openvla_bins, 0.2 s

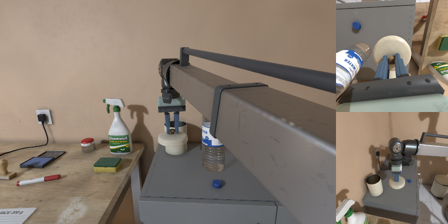R 16 66 620, 4 97 23, -100 5 -3, 20. Camera 375, -4 -97 -23

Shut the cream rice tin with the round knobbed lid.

130 100 156 128 128 128 0
